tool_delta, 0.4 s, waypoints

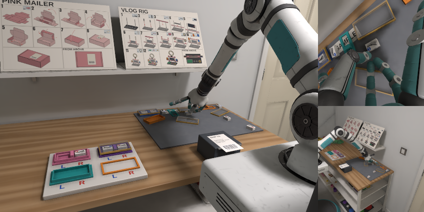R 189 396 1069, -21 81 55, 29 59 -76, 8, tips 0 -12 147, 110 -35 132, 7 10 147, -8 10 147, -109 -35 133. Base. Camera 453, 1 34 94, 100 -4 0

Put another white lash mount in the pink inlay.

R472467524500500500499i501499499m500499499r500499499l497499497 B500500500
